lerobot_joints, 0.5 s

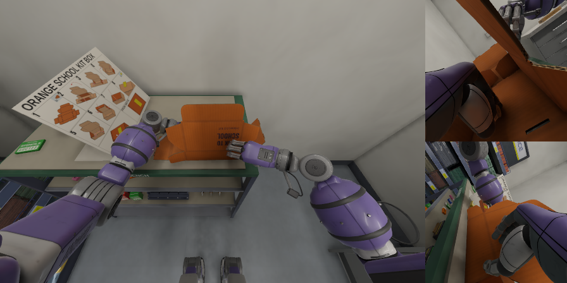R joints 9 35 -9 123 85 -47 -81, 391 -83 964, 55 41 -72, 2 86 51, 40, tips 15 19 124, 21 74 125, 4 74 125, -12 75 122. L joints 49 18 -24 67 94 -77 -83, 494 37 899, 2 -51 -86, -2 86 -51, 0, tips 22 -44 81, 17 -51 125, 6 -44 75, -10 -40 66. Torso joints 498. Base. Head 0 52. Camera 121 0 1385, 62 0 -79, 0 -100 0
{"right_j1.pos": 8.9, "right_j2.pos": 34.6, "right_j3.pos": -9.1, "right_j4.pos": 122.6, "right_j5.pos": 84.9, "right_j6.pos": -47.2, "right_j7.pos": -80.7, "right_grip.pos": 42, "right_thumb_x.pos": 15.2, "right_thumb_y.pos": 19.1, "right_thumb_z.pos": 124.3, "right_index_x.pos": 21.2, "right_index_y.pos": 74.1, "right_index_z.pos": 125.4, "right_middle_x.pos": 3.9, "right_middle_y.pos": 74.3, "right_middle_z.pos": 125.3, "right_ring_x.pos": -12.3, "right_ring_y.pos": 75.2, "right_ring_z.pos": 121.7, "left_j1.pos": 48.9, "left_j2.pos": 18.2, "left_j3.pos": -23.9, "left_j4.pos": 66.6, "left_j5.pos": 93.6, "left_j6.pos": -77.0, "left_j7.pos": -83.0, "left_grip.pos": 0, "left_thumb_x.pos": 21.6, "left_thumb_y.pos": -44.0, "left_thumb_z.pos": 80.6, "left_index_x.pos": 16.8, "left_index_y.pos": -50.6, "left_index_z.pos": 125.3, "left_middle_x.pos": 5.7, "left_middle_y.pos": -43.7, "left_middle_z.pos": 74.6, "left_ring_x.pos": -10.1, "left_ring_y.pos": -40.0, "left_ring_z.pos": 66.0, "t1.pos": 498.3, "forward.pos": 0.0, "left.pos": 0.0, "turn_left.pos": 0.0, "pan.pos": 0.0, "tilt.pos": 52.0}

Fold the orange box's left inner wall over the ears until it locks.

{"right_j1.pos": 6.5, "right_j2.pos": 35.1, "right_j3.pos": -8.4, "right_j4.pos": 124.5, "right_j5.pos": 84.6, "right_j6.pos": -46.4, "right_j7.pos": -80.6, "right_grip.pos": 42, "right_thumb_x.pos": 15.3, "right_thumb_y.pos": 19.1, "right_thumb_z.pos": 124.3, "right_index_x.pos": 21.2, "right_index_y.pos": 74.2, "right_index_z.pos": 125.4, "right_middle_x.pos": 3.9, "right_middle_y.pos": 73.6, "right_middle_z.pos": 125.5, "right_ring_x.pos": -13.7, "right_ring_y.pos": 78.5, "right_ring_z.pos": 122.4, "left_j1.pos": 48.7, "left_j2.pos": 18.1, "left_j3.pos": -24.2, "left_j4.pos": 66.1, "left_j5.pos": 93.2, "left_j6.pos": -77.0, "left_j7.pos": -83.1, "left_grip.pos": 0, "left_thumb_x.pos": 21.5, "left_thumb_y.pos": -44.1, "left_thumb_z.pos": 80.7, "left_index_x.pos": 15.8, "left_index_y.pos": -52.6, "left_index_z.pos": 125.3, "left_middle_x.pos": 5.7, "left_middle_y.pos": -43.7, "left_middle_z.pos": 74.5, "left_ring_x.pos": -10.1, "left_ring_y.pos": -40.0, "left_ring_z.pos": 65.9, "t1.pos": 497.9, "forward.pos": 0.1, "left.pos": 0.1, "turn_left.pos": 0.0, "pan.pos": 0.2, "tilt.pos": 51.8}
